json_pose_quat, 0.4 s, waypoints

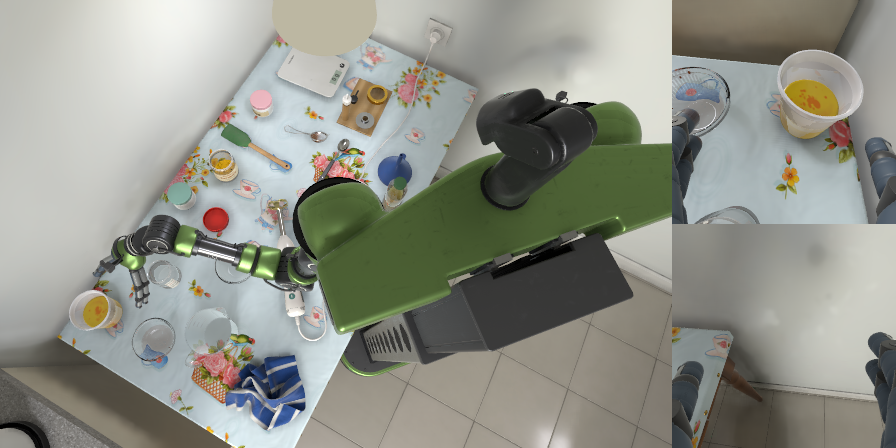R 361 -525 206, 62 -47 -63, -61 -80 0, 126, tips 0 -75 146, 12 74 147, -12 74 147. L 251 766 134, -46 59 -66, 76 64 4, 126, tips 0 75 145, 12 -74 147, -12 -74 147. Base. Camera -96 309 1264, 28 -13 -95, -33 -94 3
{"right": {"position": [0.361, -0.525, 0.206], "rotation": [0.140, 0.856, -0.288, 0.407], "gripper": 0.126, "thumb": [0.000, -0.075, 0.146], "index": [0.012, 0.074, 0.147], "middle": [-0.012, 0.074, 0.147]}, "left": {"position": [0.251, 0.766, 0.134], "rotation": [0.365, -0.376, -0.830, -0.190], "gripper": 0.126, "thumb": [0.000, 0.075, 0.145], "index": [0.012, -0.074, 0.147], "middle": [-0.012, -0.074, 0.147]}, "base": [0.000, 0.000, 0.000]}

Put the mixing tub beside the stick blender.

{"right": {"position": [0.361, -0.525, 0.207]}, "left": {"position": [0.279, 0.786, 0.127], "rotation": [0.350, -0.397, -0.824, -0.204], "index": [0.012, -0.073, 0.147], "middle": [-0.012, -0.073, 0.147]}}
